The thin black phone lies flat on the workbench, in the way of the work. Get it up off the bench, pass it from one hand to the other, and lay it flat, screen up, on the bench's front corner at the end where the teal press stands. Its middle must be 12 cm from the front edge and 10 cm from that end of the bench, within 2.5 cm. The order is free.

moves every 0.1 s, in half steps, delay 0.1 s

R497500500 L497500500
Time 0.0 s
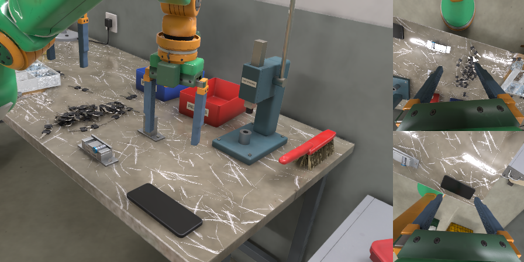C527 R495581398499600501593501462080e478502353 L431570456500600500407500537080e380518458

R496512495498506501500 L502506493496492498500
R492530488493514504500 L510514481488478495500
R488550484490520506500 L519524470484468493500
R488566484487524506500 L527532464482464492500
R488574484485526507500 L530538458482464492500
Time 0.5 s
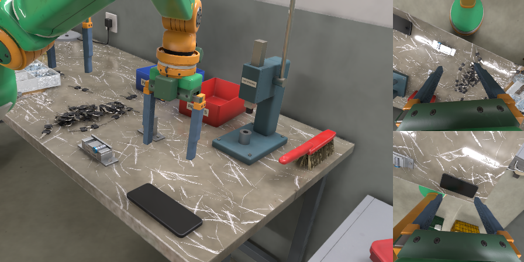C527 R494589396496600495588502452080e481504355 L434574452504600492402506520080e381520458

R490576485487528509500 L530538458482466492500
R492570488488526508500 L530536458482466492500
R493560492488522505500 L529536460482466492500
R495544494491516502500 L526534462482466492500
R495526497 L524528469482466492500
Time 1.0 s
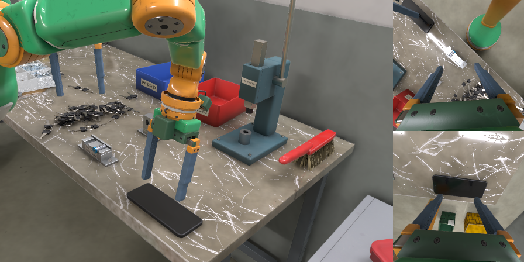C527 R492607393486598484575500434080e490515362 L443584441516597479402513487080e382527459

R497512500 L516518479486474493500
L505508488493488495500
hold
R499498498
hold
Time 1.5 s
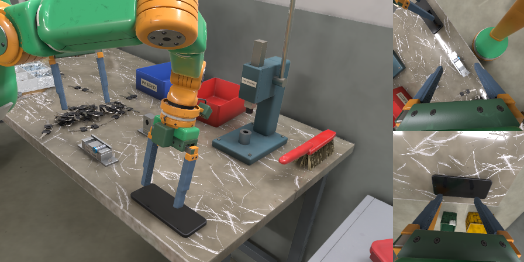C527 R492610393486598484574500432080e492519363 L446587437523594474405515471080e381531460

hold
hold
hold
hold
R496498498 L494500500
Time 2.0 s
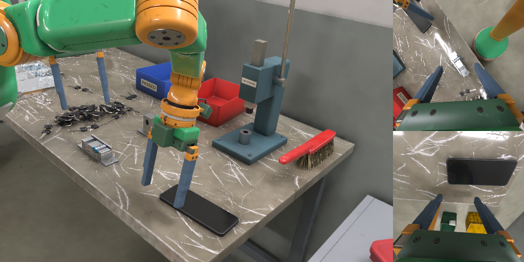C527 R492610393486598484574500432080e492519363 L446587437523594474405515472080e381532460

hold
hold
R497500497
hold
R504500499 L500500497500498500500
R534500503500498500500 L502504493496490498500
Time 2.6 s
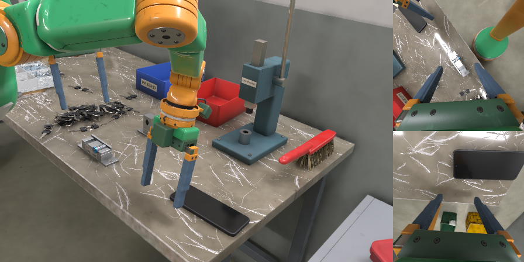C527 R492610393486598484574500432080e491518363 L446587437523594474405515471080e381532460

R562502505503496500500 L508510488490482495500
R575508507503494500500 L513516484488476495500
R576514506502492499500 L517518480486474493500
R565520499500494497500 L517518480486474493500
R547528494 L516518479486472493500
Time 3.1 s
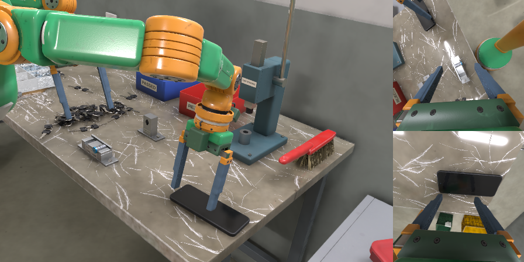C527 R508612394486598485577501436080e494530362 L450591434532590471413515453080e380535461

R524530498 L514518480486472493500
R506526500499498498500 L516518481486474493500
R485514507499494498500 L516520481488474495500
R465508517500490497500 L517520480488474495500
R444506527500484500500 L518520482486474493500
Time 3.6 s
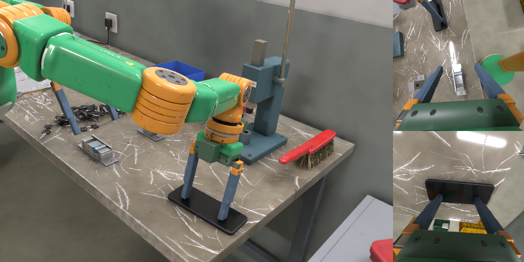C527 R511617395487598484579500439079e492547363 L454596428544584469428512431080e378540461

R428508533498480501500 L518520484486472493500
R423508537500478500500 L518518484486472493500
R424508534500480500500 L518518482486474493500
R424508534500480500500 L518520482486474493500
R424508534498480501500 L517518483489474494500
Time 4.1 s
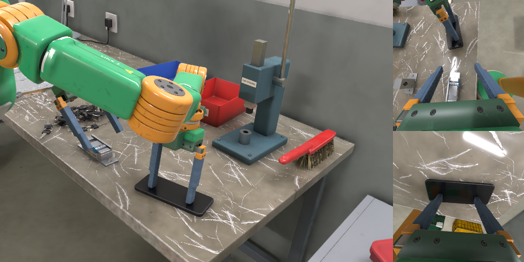C527 R493617405490598482589501454079e491551365 L459601423556578471448506415080e379546460

R434508530498482501500 L515514487489476494500
R449508523499486498500e495520528 L509512489490478495500
R471508512 L505506493495488497500
hold
L500500500
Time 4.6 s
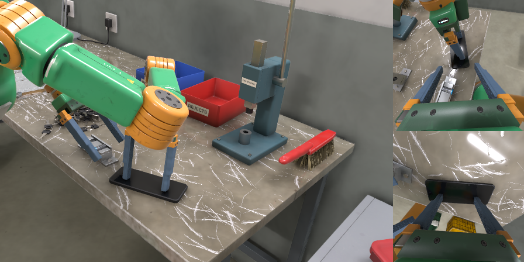C527 R481617411493598481594500465079e490558371 L463604420563573475463500407080e379552458

hold
hold
hold
R497486497e506488500 L512500495500498500500
R497462497500498500500e513470500 L526500491498496501500
R503440495503484500500e519450494 L541502483499496498500
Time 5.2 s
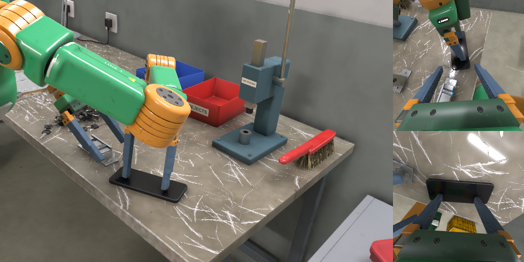C527 R481615411493598481594500465080e490557371 L465604420563573475464500407080e380552457

R508428493507470502500 L550504478499496498500
R515424493510464505500 L547510481500496500500
R520428493510462505500 L537514484502496499500
R525440492510462505500 L522516492
R523452493510460505500 L509514495
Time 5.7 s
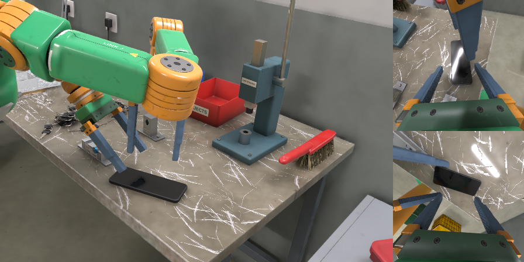C527 R486597410494599487600505493080e494544367 L476606416564573477467500406080e390554449

R515472495510460505500
R502490499510464502500
R497498500506478500500
hold
hold
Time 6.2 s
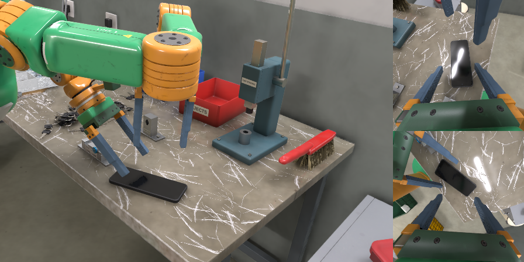C527 R489592409494600493598507521080e494535362 L477608415564573477467500406080e391555448

R499500498500500500500
hold
hold
R497498500504484502500 L505508490500502500500
R497500503508468503500 L510518484
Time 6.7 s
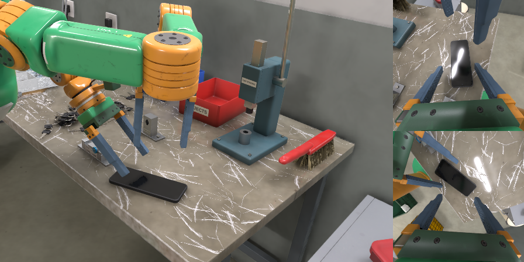C527 R489592409494600493597507522080e494535362 L477608415564573477467500406080e391555448

R497500503511462504500 L505530488
R496500501511462504500 L498534494500500500500
R496498501511462504500 L496532498
R496498501510464502500 L497524500
R497498500507478502500 L497514500
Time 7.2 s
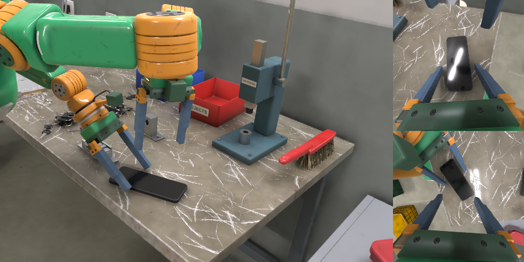C527 R488592410492600500584507554080e492527359 L479616413564573477466500406080e393558444

R497500500
hold
L497502500500500500460
L497502500500500500460
L499502498500500500460
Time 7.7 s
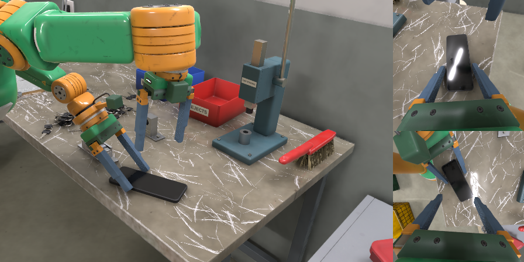C527 R488592410491600502580506560080e491525358 L479617414564573476466499406063e393559443

L497502497501500502490
L497502497501500502490
L497502497500500500490
hold
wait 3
R497500500501488502500 L499486498
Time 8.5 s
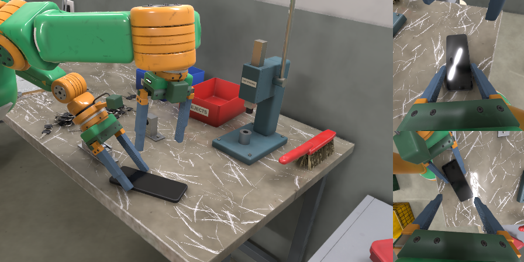C527 R488592410491600502580506560080e491525358 L479617414564573476466499406062e393559443

R497500500505476503500 L499468498500502500500
R498498501508470503500 L497444497500508500500
R496498501510470502500 L496428495500514500500
R494498502510468502500 L497428497500518500500
R496498501508468503500 L499440498499518498500
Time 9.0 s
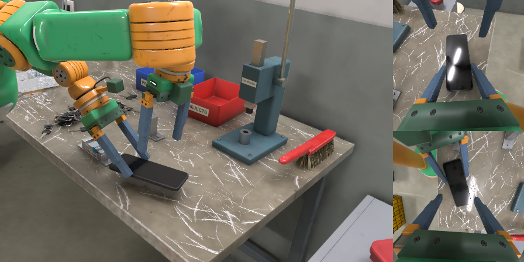C527 R488592410488599505567504574080e491524357 L479606413562574473461500408062e393554447

R497498500507470502500 L500462503499512498500
R497500500507474502500 L501482504
R496500501504484502500
hold
hold
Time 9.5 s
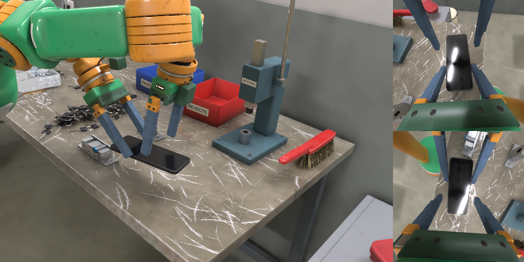C527 R488592411484598508547500588080e490523356 L479598414560573468453499412062e394549448

R493512501500498500500
R488524505502496499500
R485530507
R485528507
R487524503
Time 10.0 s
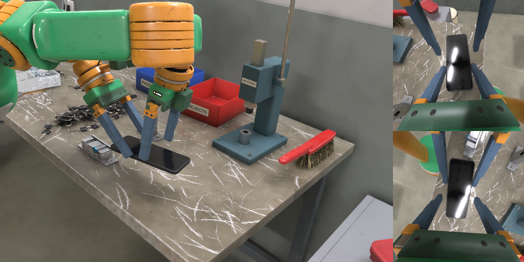C527 R486596412484598508545500589080e491525357 L479598414560573468453499412062e394549448

R491518502
hold
R497502500
hold
R497498500500498500460
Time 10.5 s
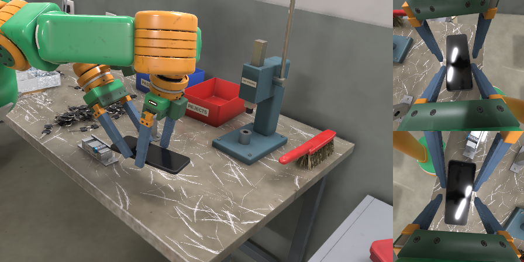C527 R485600412485598508545500589080e492527358 L479598414560573468453499412062e394549448

R497498500500498500460
R499500498500500500460
R499500498500502500490
R499500498499500498490
R497500500499500498490
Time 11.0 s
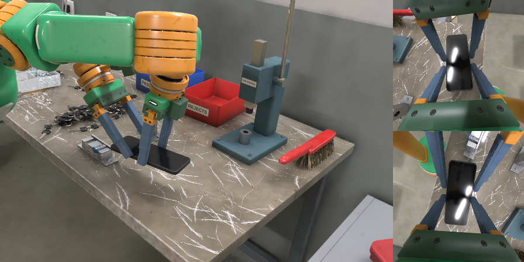C527 R485600412484598508544500590063e492527358 L479598414560573468453499412062e394549448

R497500500
hold
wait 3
L497498500502500499518
hold
hold
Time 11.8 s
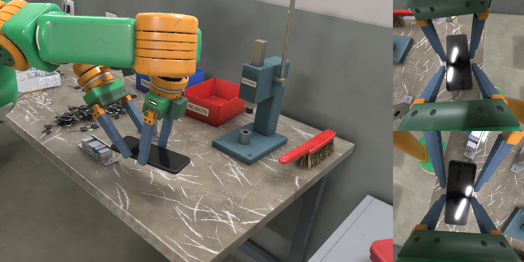C527 R485600413485599507544500590063e492528358 L479598414560573468453500412077e394549448

L497500500500500500500
R506498495 L491492502
R520498486 L480478507e489482518
R537500476500504500500 L468462512
R557504465502508499500 L461452515
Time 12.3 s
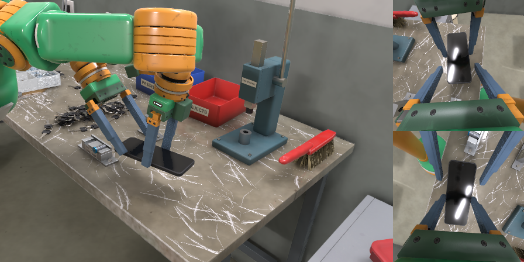C527 R488600411484598507545500590063e492526358 L477595415560573468453500412080e392548450

R567510458502512499500 L459450517
R569516457500516497500 L462452517
R565526460500518497500 L466460513
R562536462499516498500 L475472508
R552544469499516498500 L485484505
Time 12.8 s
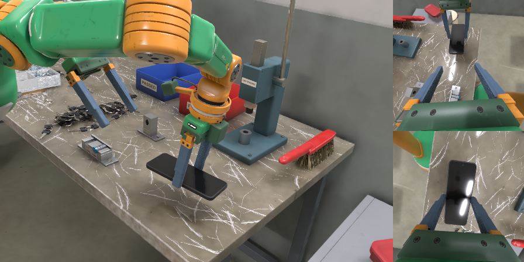C527 R505605401485598510556500583063e490522355 L468583420560573468454500411080e384541458

R537550479500518497500 L493494501
R522546486500516497500
R511538491499514498500
R505528496499512498500
R499522498
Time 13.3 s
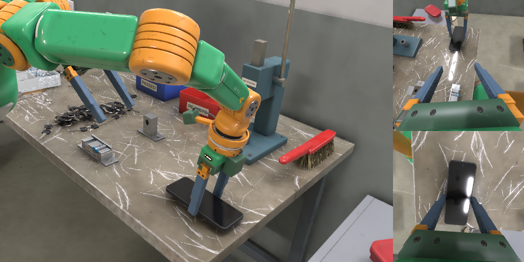C527 R513617396487598512567500575063e492528357 L467582420560573468453499412080e382540459

R499514498
hold
hold
hold
hold
R497502500502500499517
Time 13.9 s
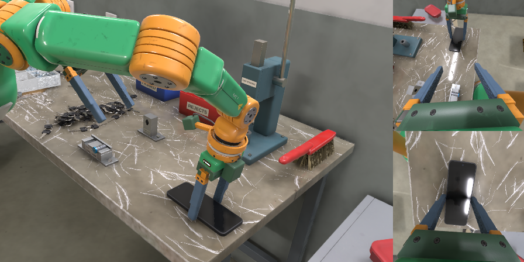C527 R513619396487599511568500573063e492530358 L466582420560573468453499412080e383540459

hold
hold
hold
R495498497
R495482497
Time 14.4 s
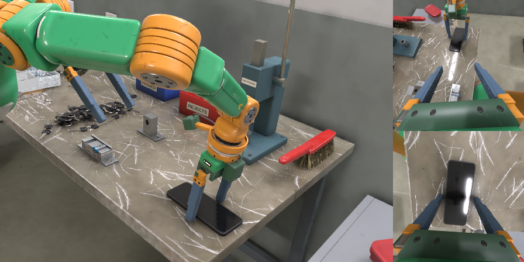C527 R514619396488599512568500573079e492530358 L467582420560573468453499412080e383540459

R497462497
R499442498
R497428500
R496424498
R497432497
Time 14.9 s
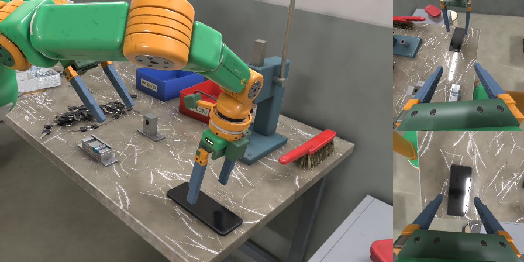C527 R514606396488599512568499573080e490523355 L467582420560573468453499412080e383540459

R497452497
R499472498
R497488500
R497496500
hold
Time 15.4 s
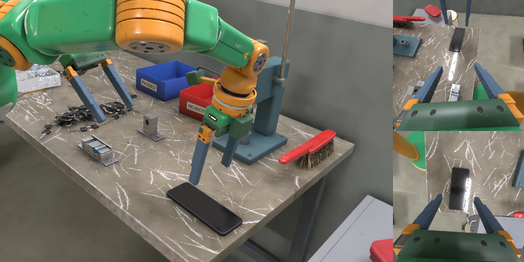C527 R514597396488599512568499573080e488519353 L467582420560573468453499412080e383540459

hold
hold
hold
hold
hold
